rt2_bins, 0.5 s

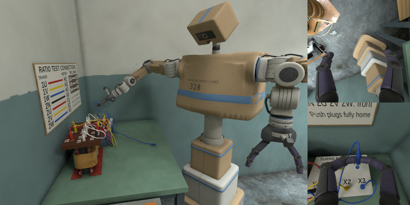R 315 -749 228, 62 -56 -55, -67 -74 0, 5, tips 0 -12 129, 0 10 131. L 251 330 182, 0 0 -100, 47 -88 0, 126, tips 0 75 146, 0 -74 147. Base. Camera 880 400 531, -69 -69 -23, -70 71 -3

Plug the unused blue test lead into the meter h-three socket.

0 137 119 94 128 128 128 255 128 123 132 128 135 135 128 128 128 128 128 128 0 128 128 128 128 128 128 128 128 128
